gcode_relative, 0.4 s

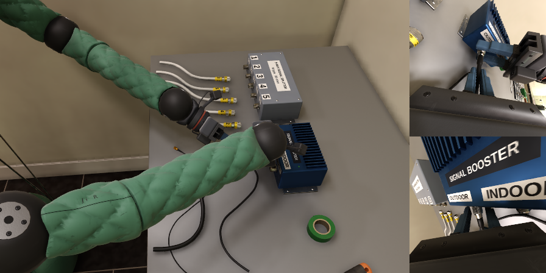R 970 -280 893, 25 58 -78, -11 -78 -62, 31. L 910 -272 891, 73 -52 -45, -11 -73 67, 9. Camera 672 -860 1637, 15 65 -75, 97 -23 0

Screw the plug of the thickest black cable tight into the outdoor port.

T1 G91 G1 X0.1 Y0.6 Z-1.1 A-43.3 B5.9 C-1.9 S31.2
T2 G91 G1 X-0.6 Y-1.1 Z0.1 A0.0 B0.0 C-0.1 S7.0
